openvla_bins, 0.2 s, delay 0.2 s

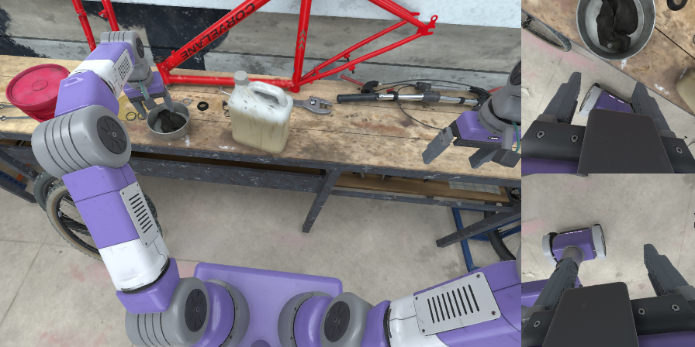R 420 -33 578, 0 49 87, 99 10 -5, 92. L -310 -193 787, -4 37 93, 96 -23 13, 70. Camera 779, 0 -49 -87

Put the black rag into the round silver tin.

done
